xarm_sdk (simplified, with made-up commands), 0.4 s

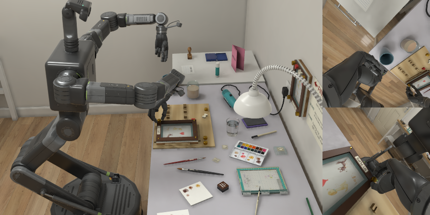R 401 -6 57, -1 1 -100, -91 -42 1, 21, tips 15 28 124, 24 65 125, 6 63 125, -10 41 66, -22 39 59. L 421 402 201, -9 -88 -47, -5 -46 88, 23, tips 15 -27 124, 24 -66 125, 6 -66 125, -10 -40 66, -21 -39 59. Base. Camera 513 -1607 1117, -5 85 -53, 100 3 -5
right.set_servo_cartesian([401.0, -6.5, 57.3, 179.6, 0.6, -65.1])
right.set_gripper_position(187)
right.move_thumb(15.0, 28.0, 124.1)
right.move_index(23.7, 65.0, 125.1)
right.move_middle(6.2, 63.4, 125.2)
right.move_ring(-10.0, 40.5, 66.0)
right.move_little(-21.6, 38.7, 59.4)
left.set_servo_cartesian([421.1, 402.0, 201.1, 117.8, -0.1, -6.0])
left.set_gripper_position(208)
left.move_thumb(15.1, -27.5, 124.2)
left.move_index(23.6, -65.9, 125.5)
left.move_middle(6.2, -65.9, 125.4)
left.move_ring(-9.7, -40.0, 65.8)
left.move_little(-21.1, -39.4, 59.2)
base.move(0.0, 0.0, 0.0)

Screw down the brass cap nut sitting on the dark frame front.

right.set_servo_cartesian([401.7, -6.6, 54.5, 180.0, 0.2, -61.8])
right.set_gripper_position(131)
right.move_thumb(15.1, 27.9, 124.2)
right.move_index(23.7, 58.5, 125.1)
right.move_middle(6.2, 58.0, 124.9)
right.move_ring(-10.1, 40.5, 65.8)
right.move_little(-20.7, 38.7, 58.7)
left.set_servo_cartesian([421.4, 401.4, 201.3, 117.9, 0.0, -6.0])
left.move_thumb(15.3, -27.1, 124.2)
left.move_middle(6.2, -66.0, 125.5)
left.move_little(-21.7, -39.5, 58.6)
base.move(0.1, 0.0, 0.0)
